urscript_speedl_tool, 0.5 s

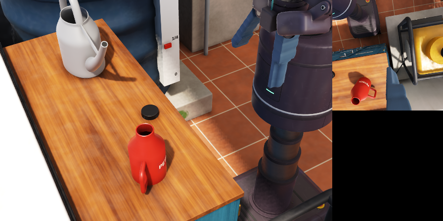R 202 557 678, 0 100 0, 47 0 -88, 116. Camera 949, -3 69 73, 100 4 0

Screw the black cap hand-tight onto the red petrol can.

speedl(in_tool([-0.012, -0.036, 0.008, -0.02, -0.03, 0.02]), a=5)
rq_move(101)
